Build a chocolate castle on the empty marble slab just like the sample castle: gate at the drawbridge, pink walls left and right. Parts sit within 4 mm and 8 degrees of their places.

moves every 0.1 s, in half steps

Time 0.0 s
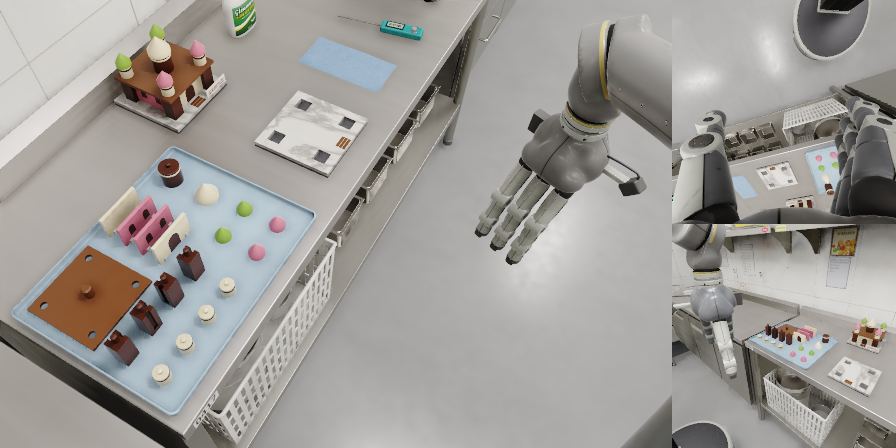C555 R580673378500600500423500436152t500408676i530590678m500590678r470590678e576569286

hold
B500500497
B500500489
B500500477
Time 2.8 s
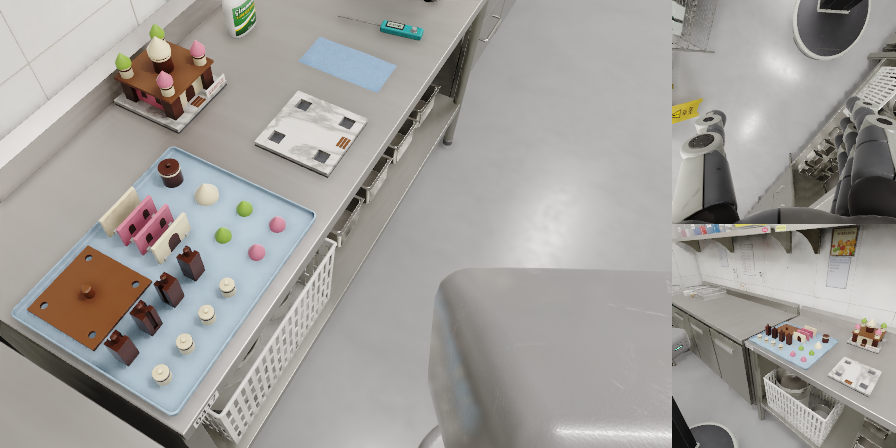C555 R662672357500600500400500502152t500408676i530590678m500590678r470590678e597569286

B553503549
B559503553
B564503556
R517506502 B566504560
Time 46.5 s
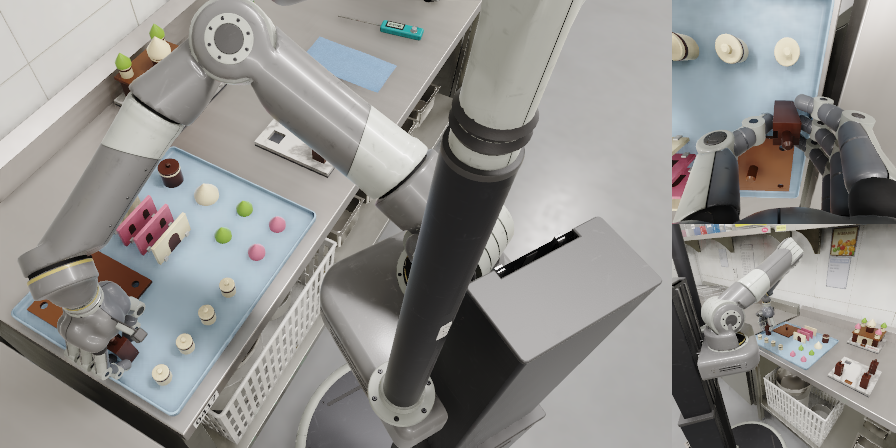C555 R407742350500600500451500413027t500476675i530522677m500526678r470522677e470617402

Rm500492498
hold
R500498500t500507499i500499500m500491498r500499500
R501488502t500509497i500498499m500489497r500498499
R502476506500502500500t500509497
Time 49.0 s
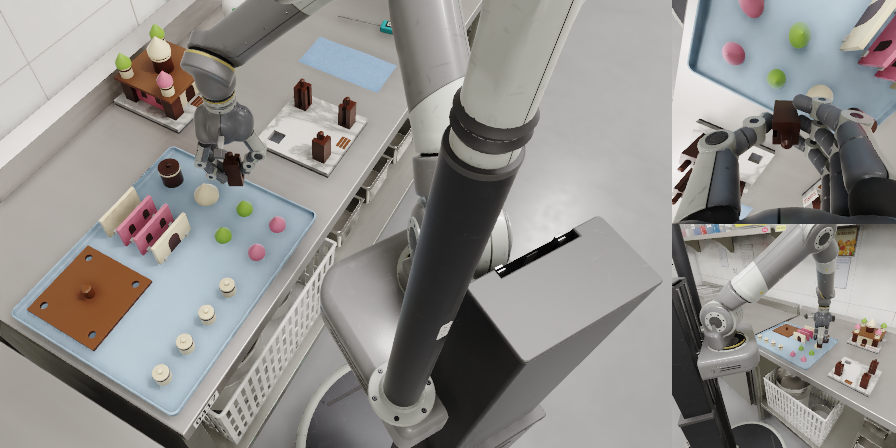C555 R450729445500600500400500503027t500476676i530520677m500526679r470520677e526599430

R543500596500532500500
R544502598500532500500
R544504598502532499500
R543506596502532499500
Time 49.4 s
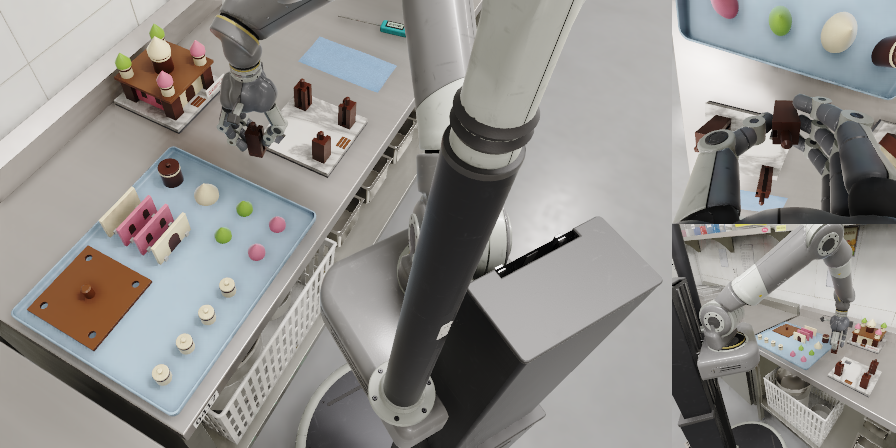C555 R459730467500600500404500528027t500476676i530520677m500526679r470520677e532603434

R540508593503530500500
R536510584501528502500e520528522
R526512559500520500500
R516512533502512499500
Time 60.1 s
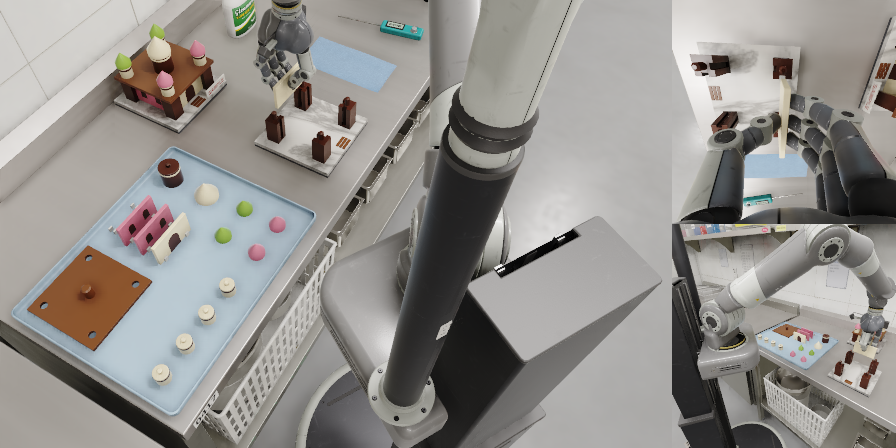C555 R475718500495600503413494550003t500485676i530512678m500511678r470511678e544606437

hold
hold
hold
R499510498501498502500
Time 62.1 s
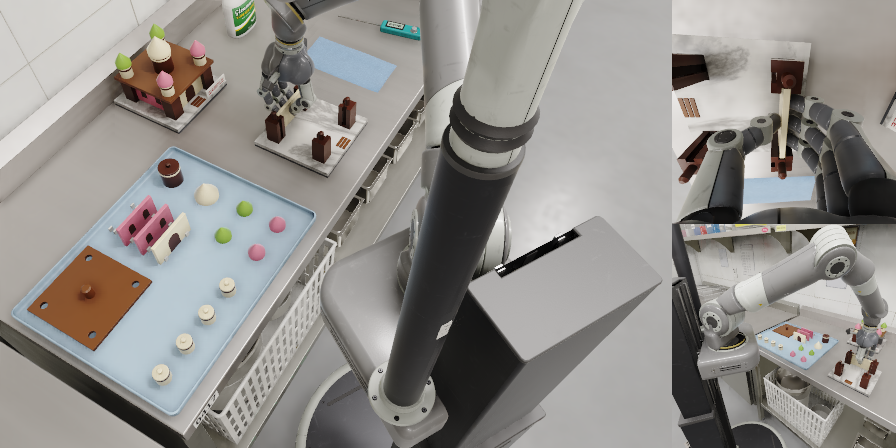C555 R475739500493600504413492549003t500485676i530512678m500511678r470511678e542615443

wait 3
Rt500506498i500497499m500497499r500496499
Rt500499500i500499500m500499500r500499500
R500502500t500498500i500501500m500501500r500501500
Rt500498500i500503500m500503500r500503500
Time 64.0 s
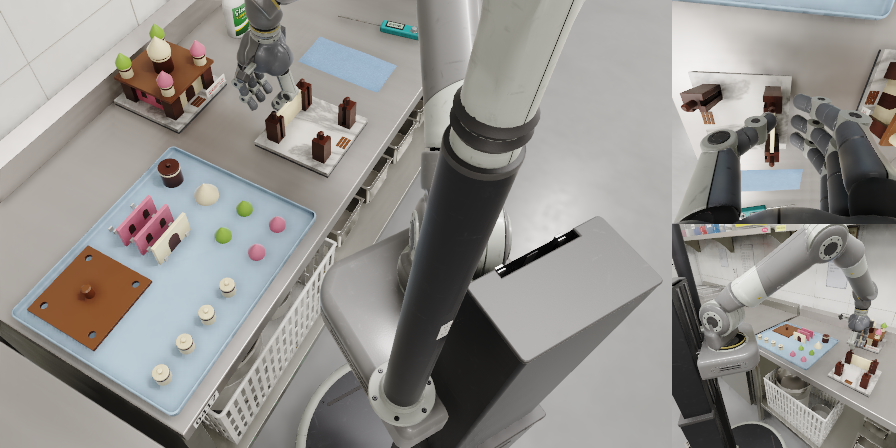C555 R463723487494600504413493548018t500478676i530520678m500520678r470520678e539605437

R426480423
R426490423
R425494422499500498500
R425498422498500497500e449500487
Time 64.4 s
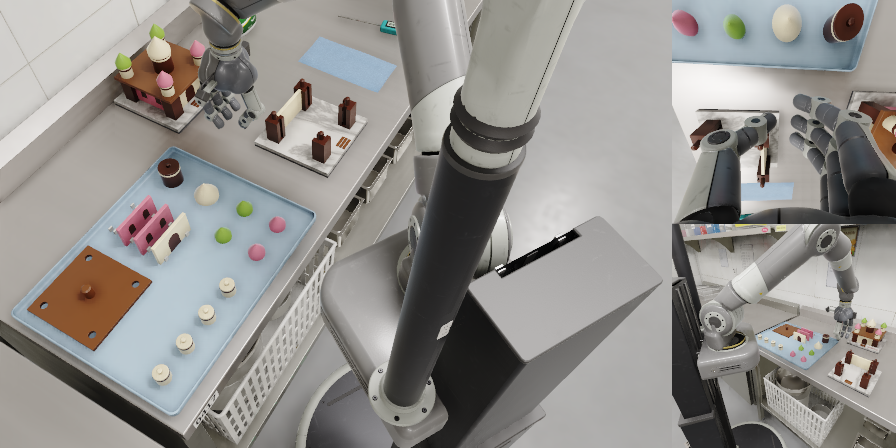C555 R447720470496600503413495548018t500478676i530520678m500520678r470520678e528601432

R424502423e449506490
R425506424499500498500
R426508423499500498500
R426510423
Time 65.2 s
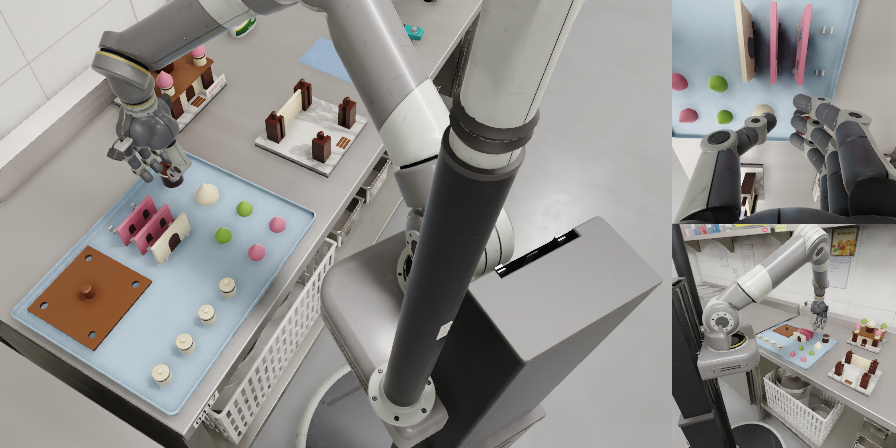C555 R413725437499600501412499548019t500478676i530520678m500520678r470520678e501607425

R429522426
R434526430499500498500
R447526445
R465524466
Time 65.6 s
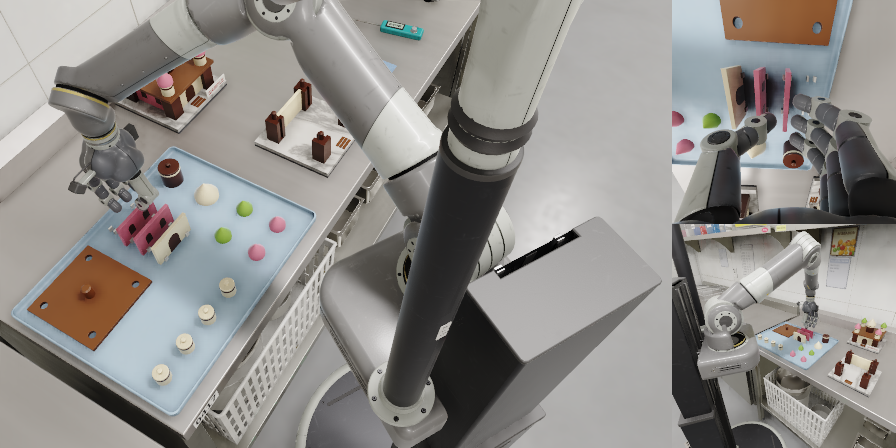C555 R400731423501600500412501548019t500478676i530520678m500520678r470520678e487614420

R485516484
R496506495
hold
hold
R500508500498500501500
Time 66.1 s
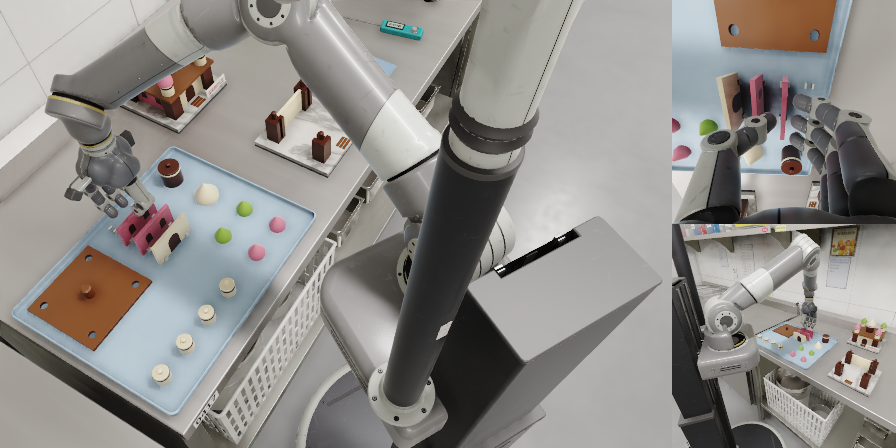C555 R399732422500600501412500548019t500478676i530520678m500520678r470520678e485616419

R498518501
R497534502
R496542501e492528512
R499536498
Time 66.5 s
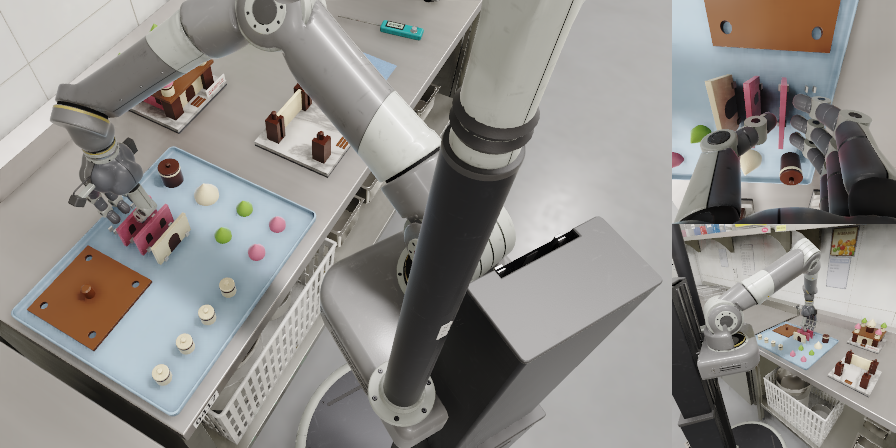C555 R398739422500600500412500548019t500478676i530520678m500520678r470520678e483620421

R501522502
R501510502
R500502500
hold
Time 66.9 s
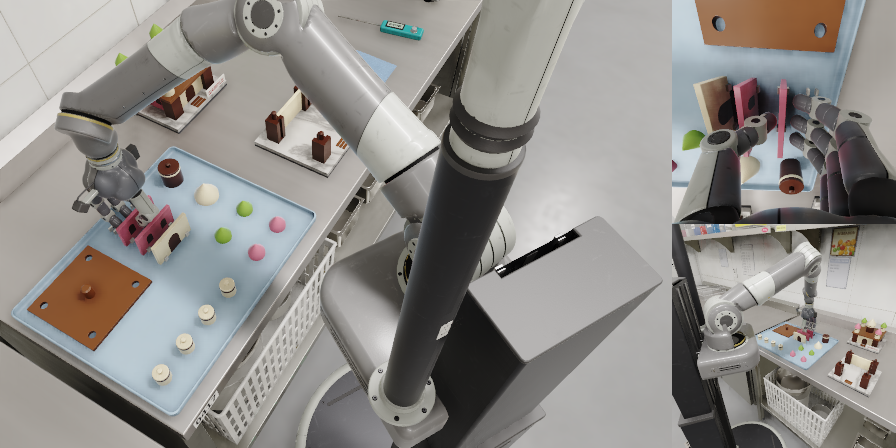C555 R398742422500600500412500548019t500478676i530520678m500520678r470520678e483622421

Rt500505500i500496500m500495500r500496500
Ri500495500m500494500r500495500
Rt500505500i500495500m500494500r500495500
R500500500t500506500i500495500m500494500r500495500
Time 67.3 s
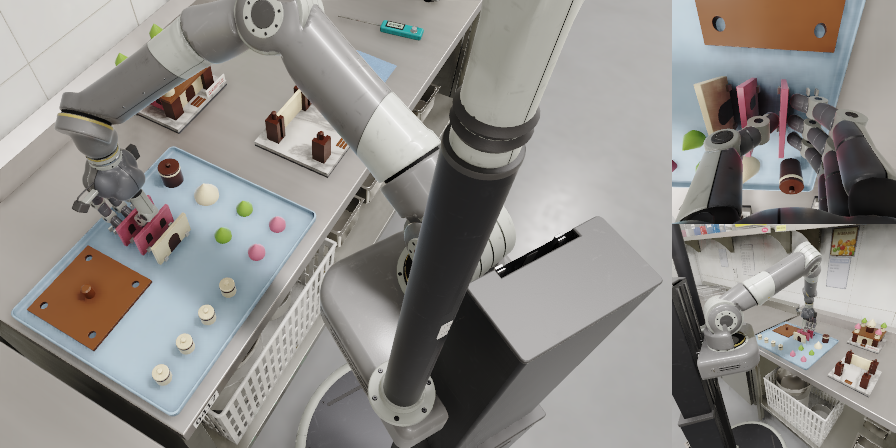C555 R398742422500600500412500548009t500482676i530516678m500514679r470516678e483622421

Rt500505500i500495500m500494500r500495500
Rt500503500i500495500m500497500r500495500
Rt500500499i500498500m500499499r500499500
Rt500507497i500498499m500496498r500498499
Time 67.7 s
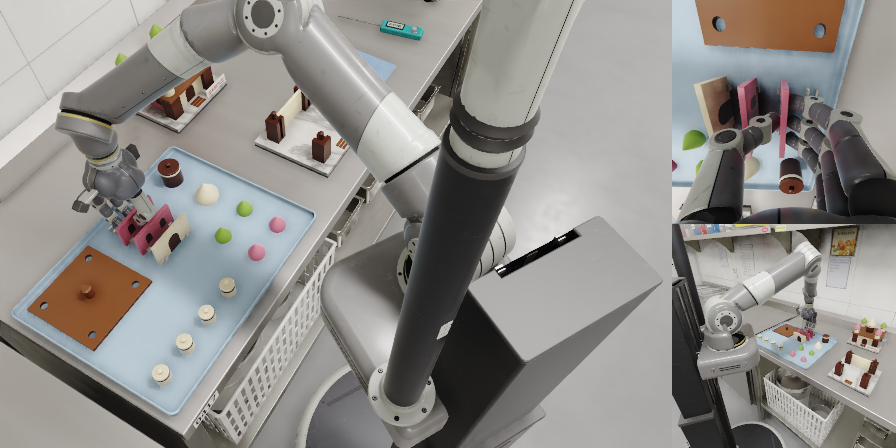C555 R398742422500600500412500548005t500483677i530512679m500512679r470512679e483622421

Rt500512495i500496498m500493497r500496498
Rt500516493i500494497m500491497r500493497
hold
Rt500514494
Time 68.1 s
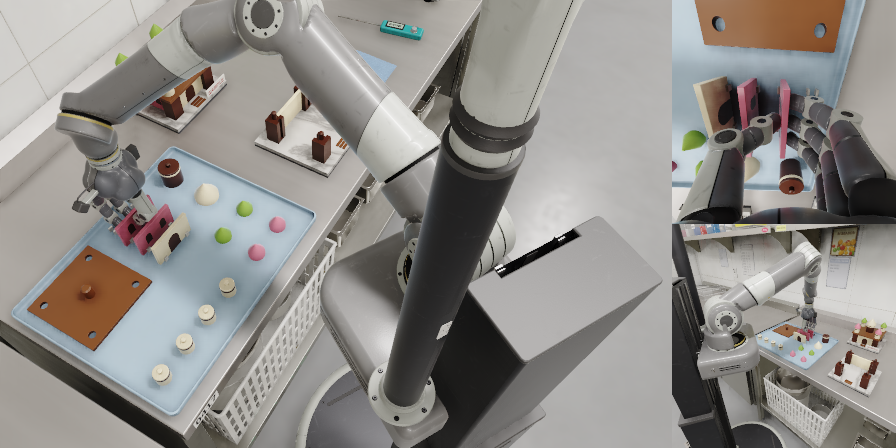C555 R398742422500600500412500548003t500485676i530512678m500511679r470512678e483622421

hold
hold
R500486500
R501470502
R509452505498502501500
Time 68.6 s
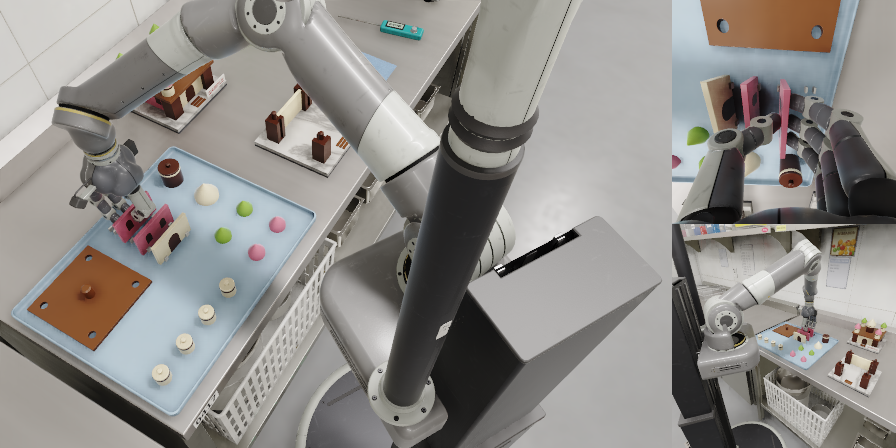C555 R398738422500600500413500548003t500485676i530512678m500511679r470512678e484620421

R520440515498508501500
R539434536501518502500
R558440551500528500500
R572452563500532500500e567454513
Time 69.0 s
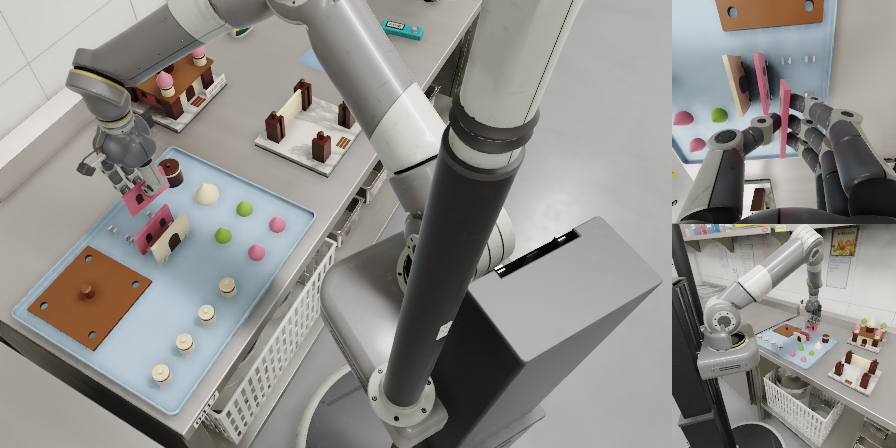C555 R406726429499600500419499559003t500485676i530512678m500511679r470512678e494609422

R578462566500534500500e568458512
R579470568500536500500e566462509
R579474568500536500500e561466506
R579480568502536499500e557472504
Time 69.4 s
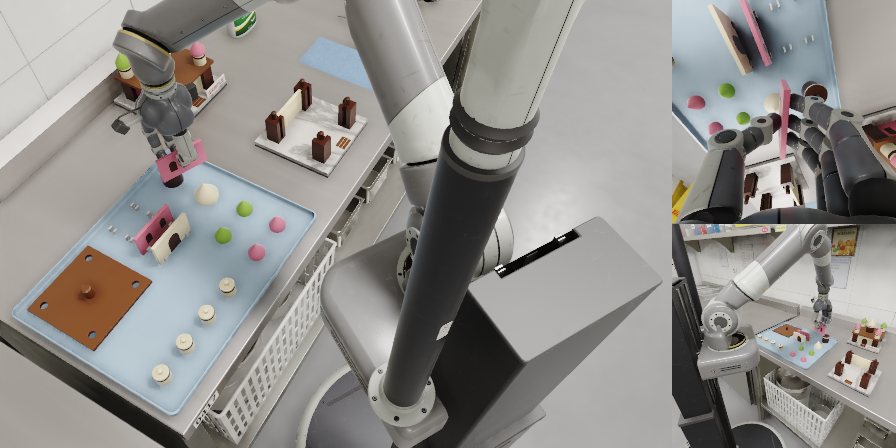C555 R426718446498600502441497581003t500485676i530512678m500511679r470512678e509600424

R579482568502536499500
R578486566500536500500
R579488568500536500500
R580490569502536499500
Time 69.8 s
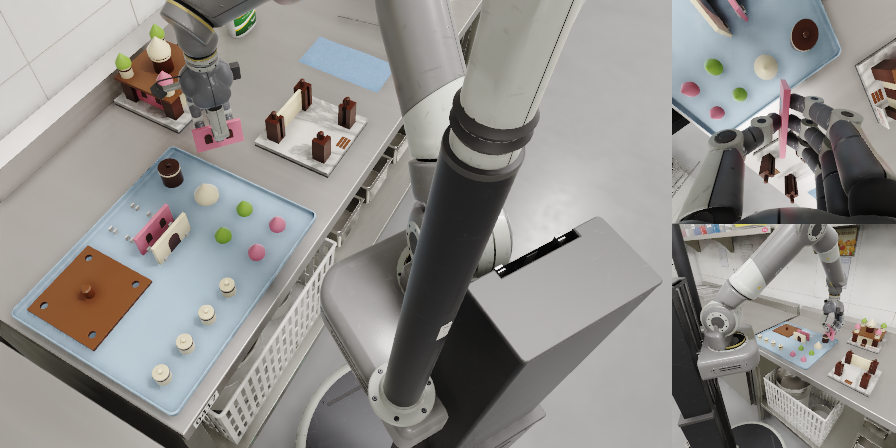C555 R443716460498600503466497594003t500485676i530512678m500511679r470512678e520595423

R577490569502536499500
R577492569502538499500e539492505
R579494568502536499500
R579496568502536499500
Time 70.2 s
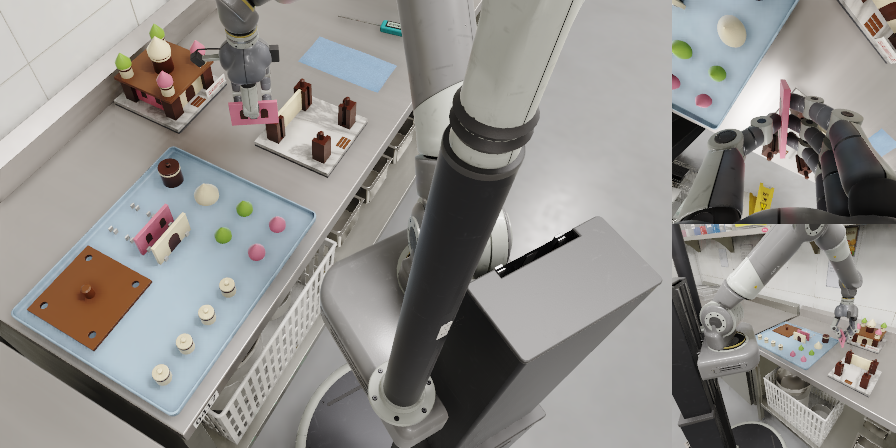C555 R461714475499600504493496600003t500485676i530512678m500511679r470512678e529593424

R576498567503536500500
R576500567503536500500
R579502568502536499500e531506514
R580504569502536499500
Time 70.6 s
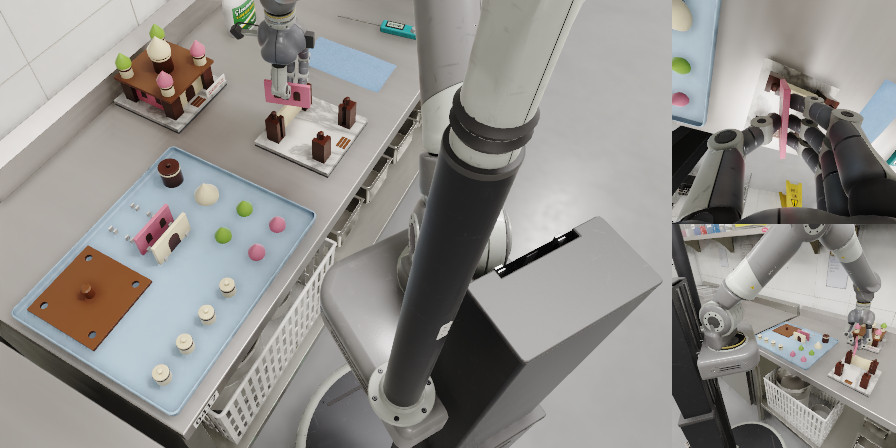C555 R476714488501600505518495598003t500485676i530512678m500511679r470512678e535593426

R579506568502536499500
R574508564502534499500
R566512557502532499500
R549516543502522499500
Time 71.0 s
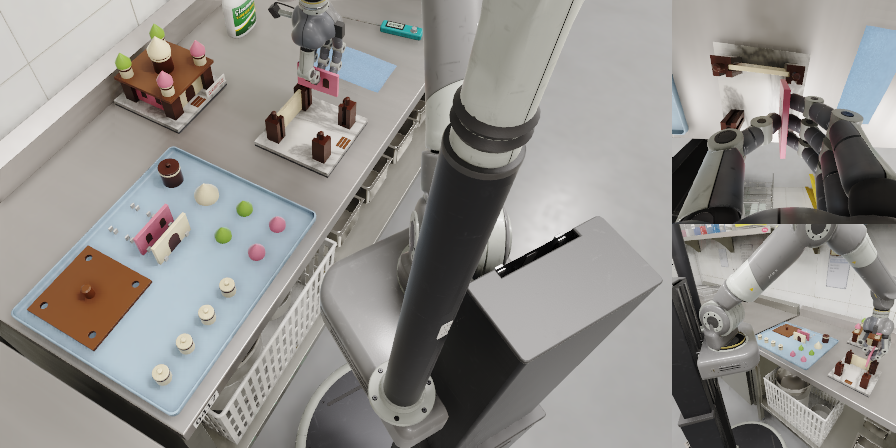C555 R492716503502600505543494590003t500485676i530512678m500511679r470512678e539596429

R530516525502512499500
R513508510503506500500
hold
hold
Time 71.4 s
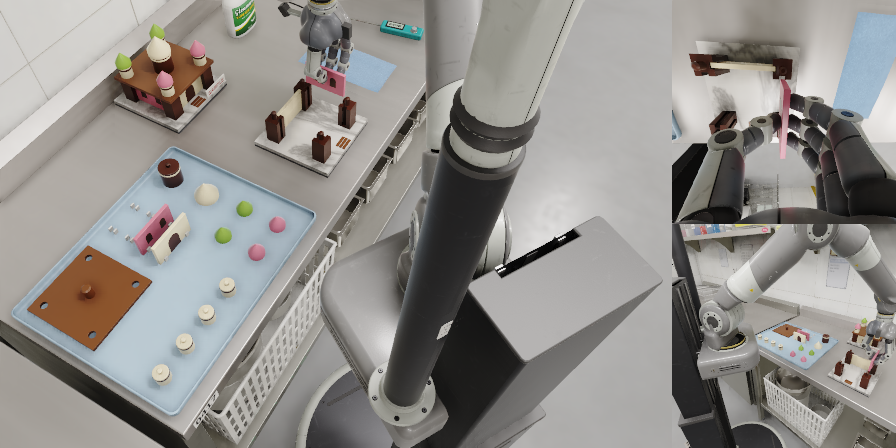C555 R497718506503600506548493587003t500486676i530512678m500511679r470512678e540598431

hold
R497512500500500497500
R496522501502500496500
R496526501
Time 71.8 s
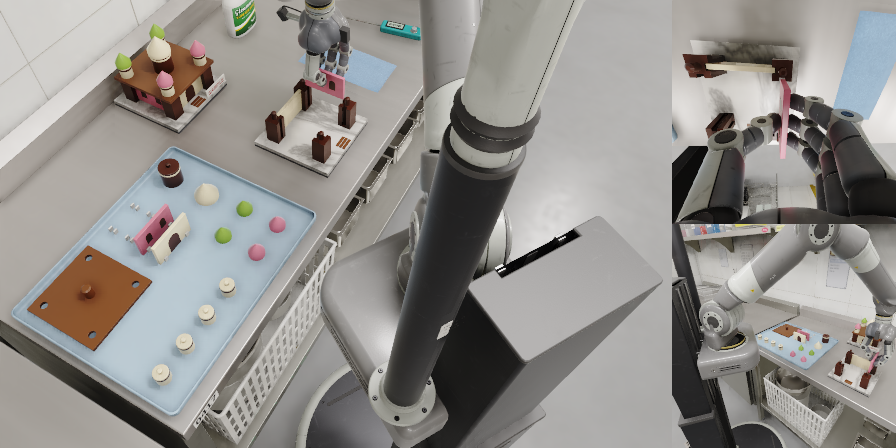C555 R496721506504600507548492587003t500486676i530512678m500511679r470512678e539599432

R499522498
R502518499
R500514500
R500508500
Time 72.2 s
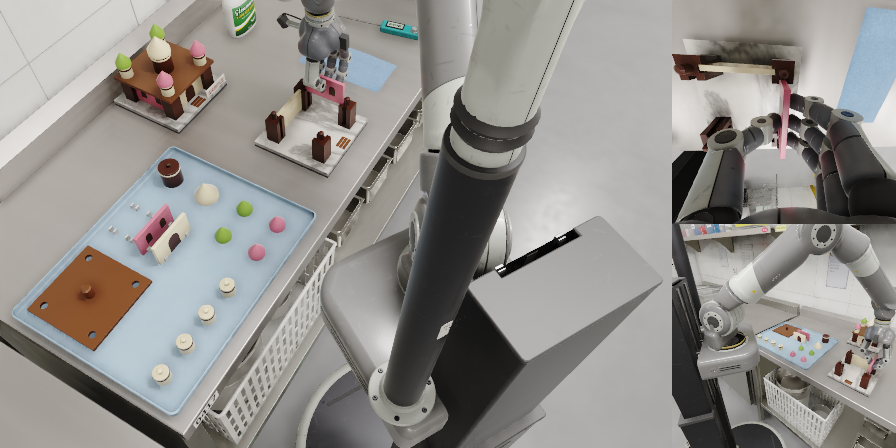C555 R496725506504600507548492587003t500486676i530512678m500511679r470512678e538601433

hold
hold
R500512500e506510508
R500530500
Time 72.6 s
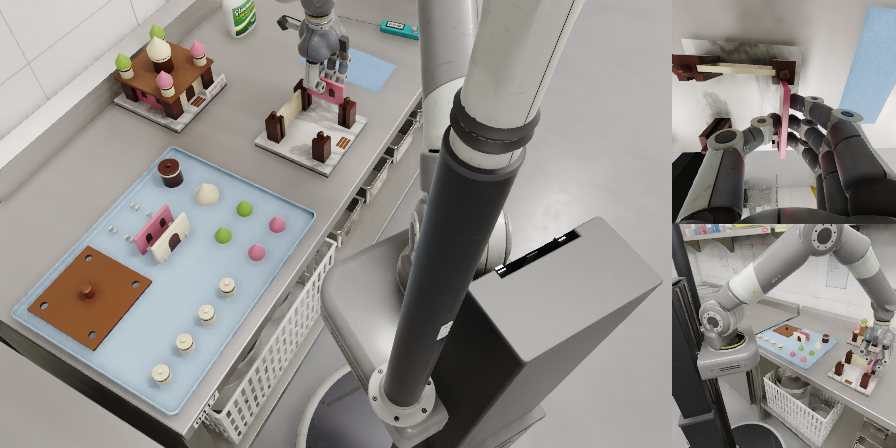C555 R496727506504600507548492587003t500486676i530512678m500511679r470512678e539602434

R500546500
R500552500
R500546500t500513495i500493497m500491496r500493497
R500532500
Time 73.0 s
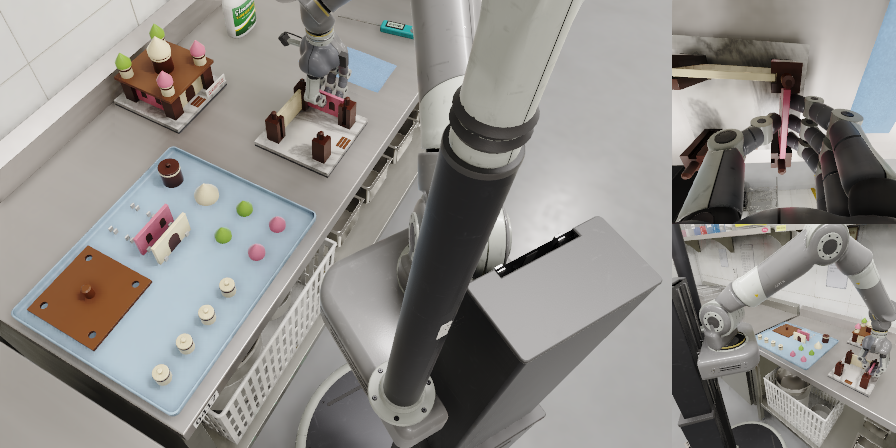C555 R496738506505600507548492587003t500485676i530512678m500511679r470511678e537607438

R500516500
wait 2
R500502500t500510496i500495498m500493497r500495497
Rt500503499i500498499m500498499r500498499
Rt500499500i500501500m500501500r500501500
Rt500498500i500502500m500502500r500502500
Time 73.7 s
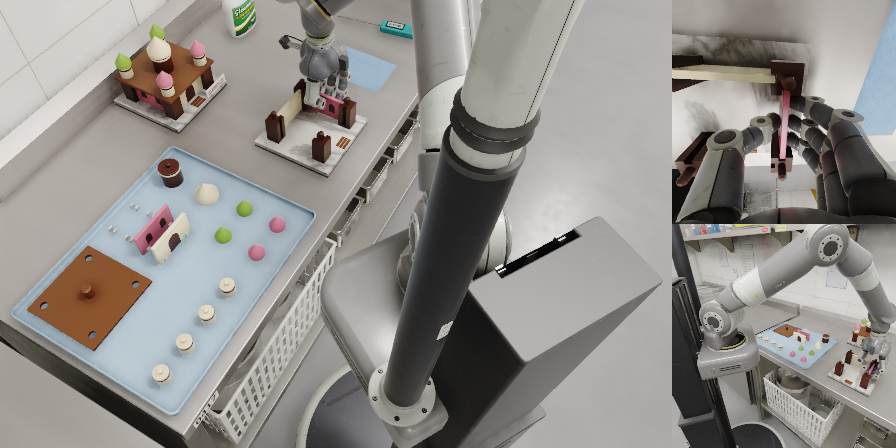C555 R496739506504600507548492587005t500484676i530513678m500513679r470513678e537608438

Rt500497500i500503500m500503500r500503500
Rt500497500i500503500m500503500r500503500
Rt500497500
Rt500499500m500503500r500502500
R500496500t500497500i500504500m500504500r500504500
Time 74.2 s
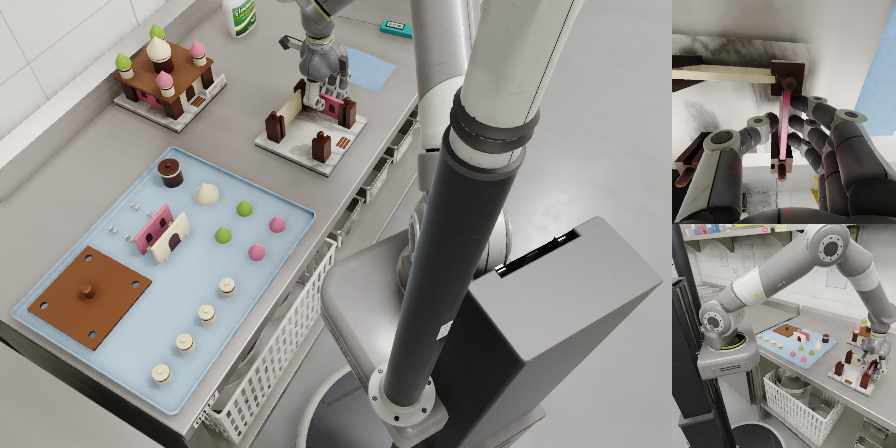C555 R496739506504600507548492587012t500481676i530516678m500516679r470516678e537608438

R500484500t500497500i500504500m500504500r500504500
R498466497
R493444491500496500500
R482428481498492501500
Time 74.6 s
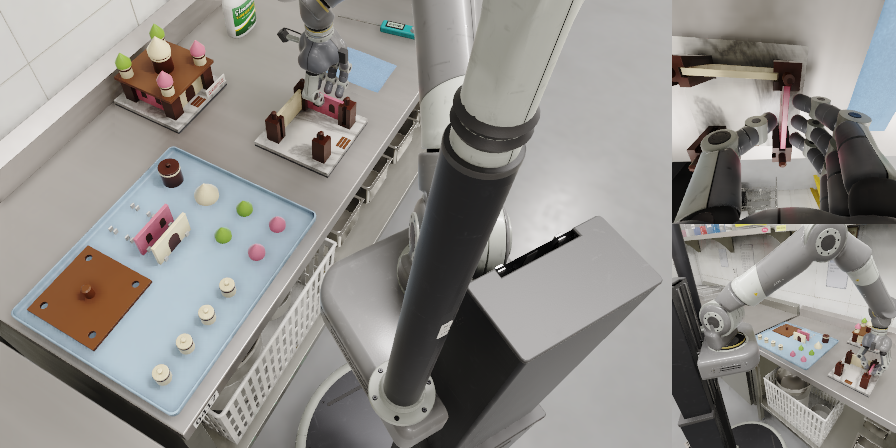C555 R496734506504600507548492587018t500478676i530519678m500520679r470520678e538604435

R465426462498482501500
R449436446497472500500e499460463
R437454433497468500500m500500499e494468469
R431468429497466500500e489474473
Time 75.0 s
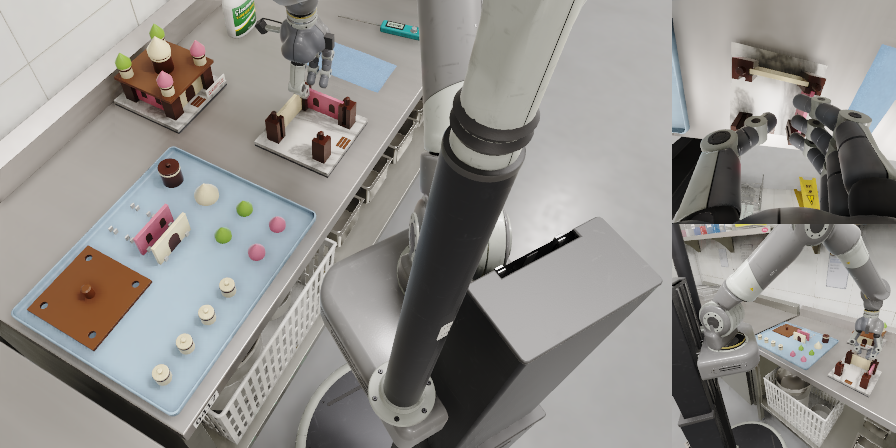C555 R485718494502600507530493595018t500478676i530520678m500520678r470520678e537595427

R431480429497464500500
R430488428497464500500
R430494428497464500500
R430498428496464501500
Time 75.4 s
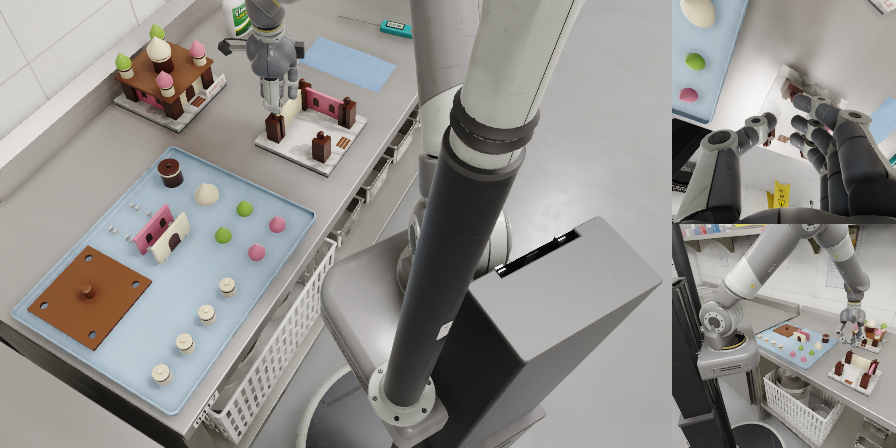C555 R471715480501600506506494600018t500478676i530520678m500520678r470520678e532591423

R431502429496464501500
R432504427497464500500e476502499
R430506428498464501500
R430510428498464501500
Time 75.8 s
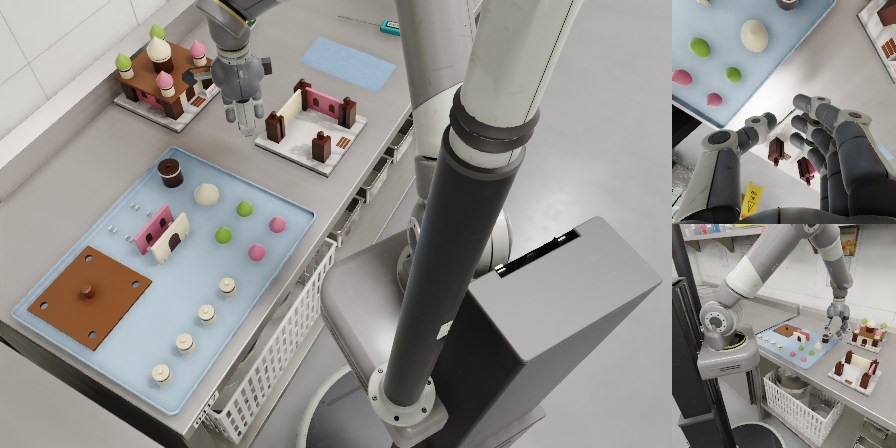C555 R456715464500600504479496598018t500478676i530520678m500520678r470520678e527591422

R432514427497464500500
R430514428497464500500
R431516429497464500500
R431518429497464500500e457524504
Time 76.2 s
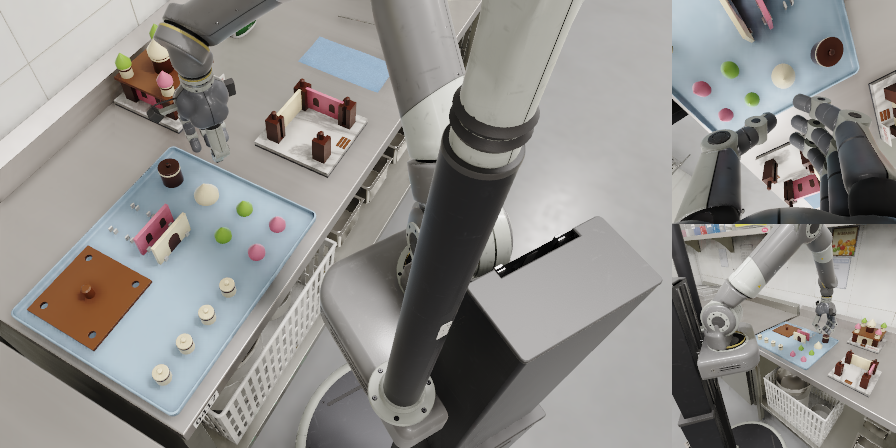C555 R438719447499600502449497586019t500478676i530520678m500520678r470520678e517594421

R430520428497466500500e453528504
R430522428500466500500e447528501
R432524427500464500500
R433528428497464500500
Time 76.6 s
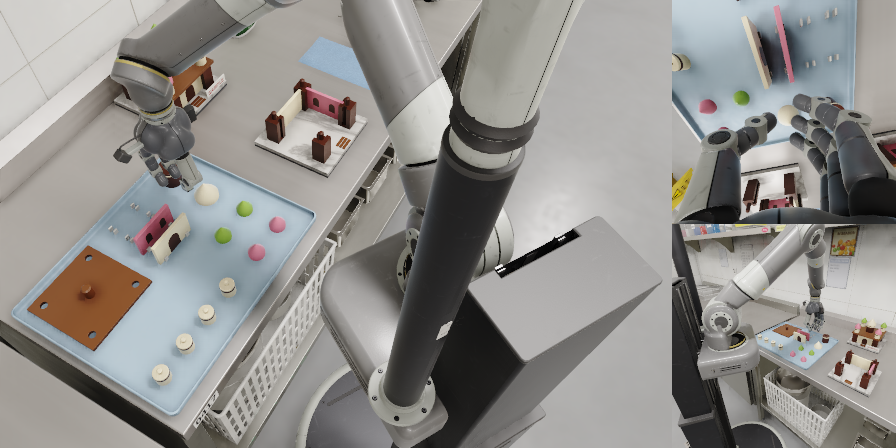C555 R423724431500600501428499569019t500478676i530520678m500520678r470520678e505600422

R434530433497466500500
R439532439500468500500
R457528455500478500500
R476522473500488500500
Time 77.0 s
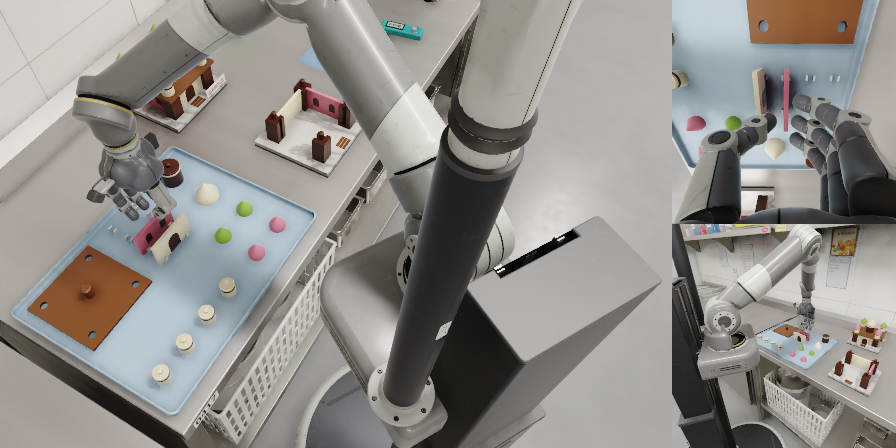C555 R410731417501600500414501551019t500478676i530520678m500520678r470520678e493608420

R491512489500494503500
hold
hold
R500500500500500500500
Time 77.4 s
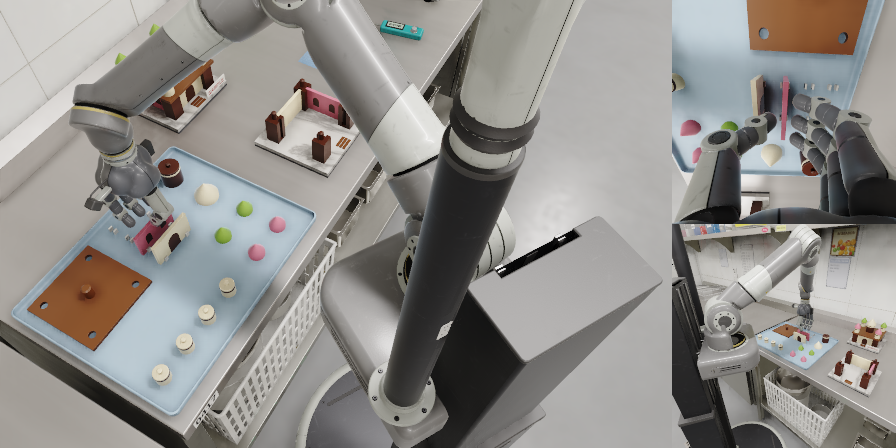C555 R409732416500600500413500549019t500478676i530520678m500520678r470520678e492609420

hold
R500504503
R497512502
R497524502
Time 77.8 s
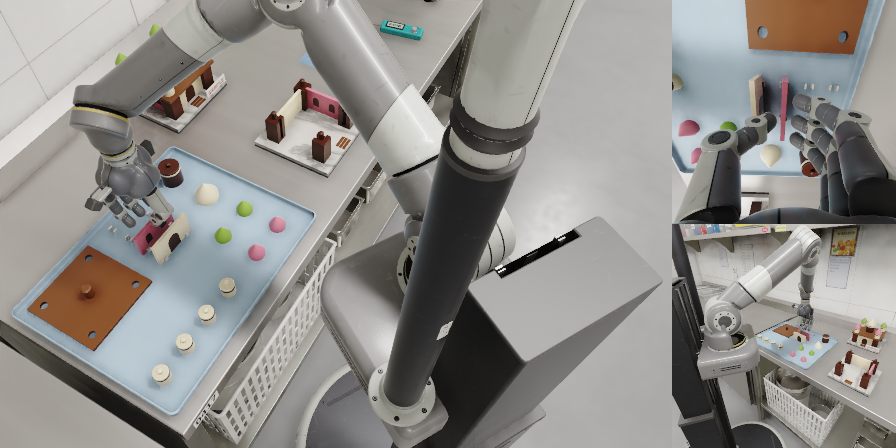C555 R409734416500600500413500549019t500478676i530520678m500520678r470520678e491610420

R497538502500498500500e487526510
R498540501e487526510
R498532501e489520506
R500518500e494510502
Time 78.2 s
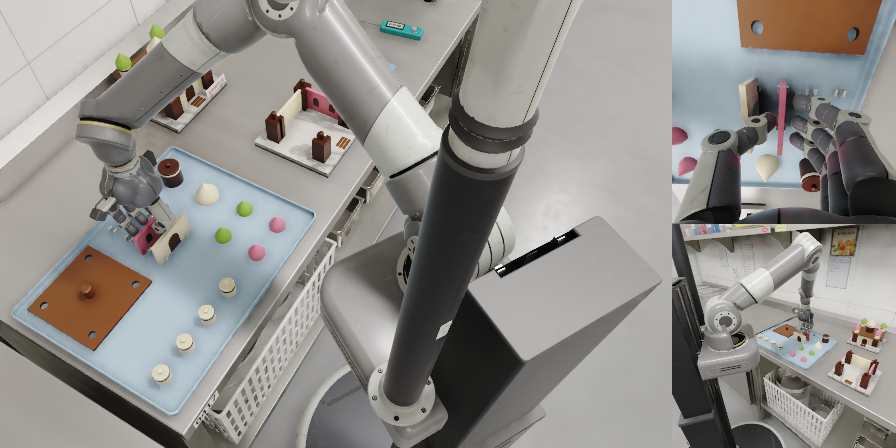C555 R408741417500600500412500548019t500478676i530520678m500520678r470520678e488615421

Re498504501
hold
hold
Rt500506500i500495500m500496500r500495500
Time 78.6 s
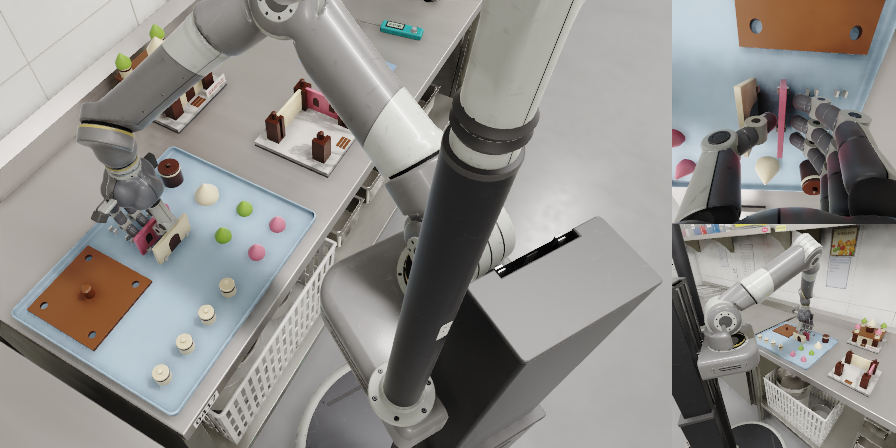C555 R408742417500600500412500548019t500478676i530520678m500520678r470520678e488615422

hold
Rt500506500i500495500m500496500r500495500
Rt500506500i500495500m500496500r500495500
Rt500506500i500495500m500496500r500495500
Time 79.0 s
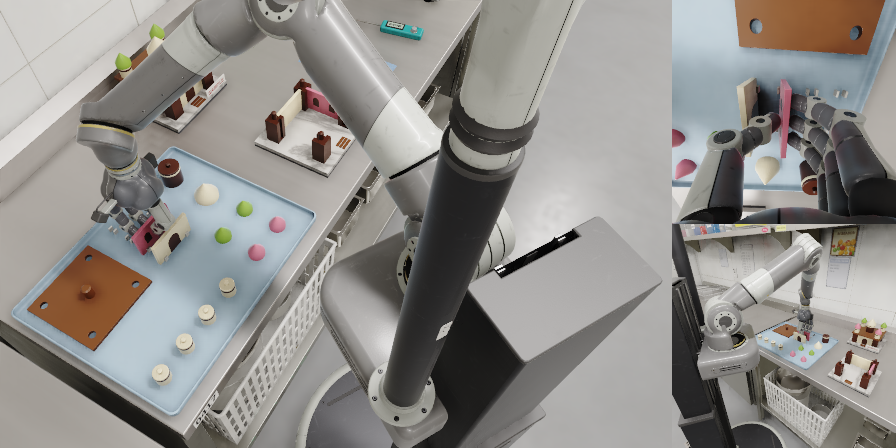C555 R408742417500600500412500548009t500484676i530515678m500516678r470515678e488615422

Rt500501500i500498500m500496500r500495500
Ri500500499m500495500r500500499
Rt500507497i500497498m500499499r500497498
Rt500513495i500494498m500498499r500495498
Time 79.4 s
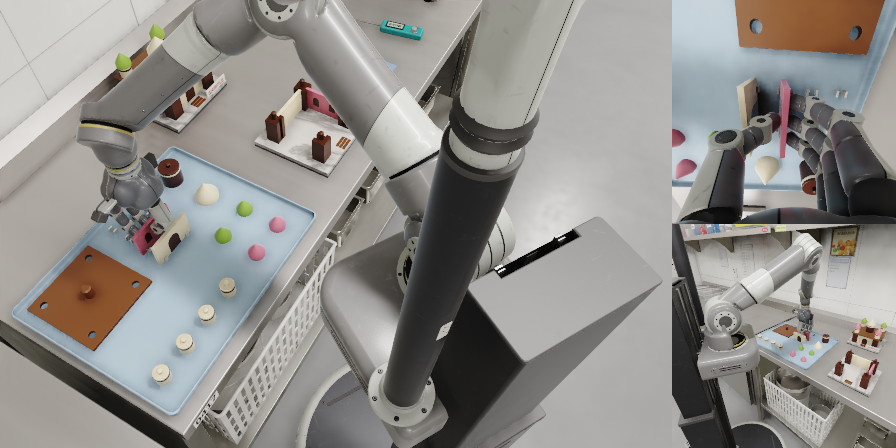C555 R408742417500600500412500548005t500484677i530513678m500512678r470513678e488615422

Rt500517493i500492498m500495498r500493498
Rt500515493m500494497r500492497
Ri500492497
Rt500514494
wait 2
